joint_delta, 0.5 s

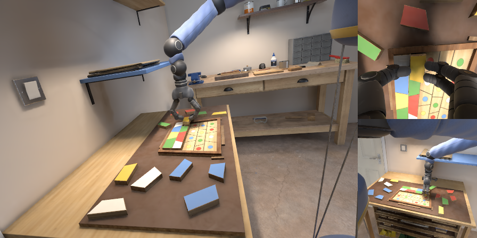R joints 84 66 -113 105 -62 -10 -35, 623 -503 63, 0 0 -100, -95 31 0, 28, tips 0 -26 159, 15 24 160, -15 24 160. Torso joints 904. Base. Camera 718 419 388, -6 -94 -32, -98 11 -16

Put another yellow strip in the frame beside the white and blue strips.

R489492500487511499492485t500505497i500496498m500496498 B500500500
